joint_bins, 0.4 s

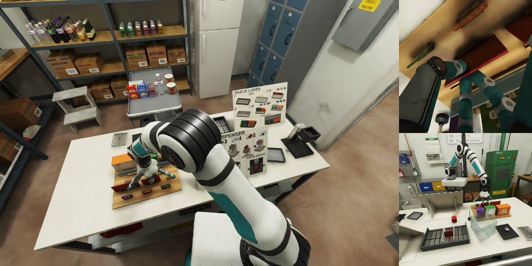R joints -57 42 98 0 40 37, 364 468 76, 0 0 -100, 94 34 0, 9, tips 0 -12 147, 113 -37 129, 8 11 147, -7 10 147, -113 -36 129. Torso joints 771. Base. Camera 19 195 854, 65 4 -76, 7 -100 0

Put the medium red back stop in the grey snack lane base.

128 128 128 128 128 128 0 128 131 128 128 128 128 126 125 129 129 127 129 128 128 128 128 128 128 128
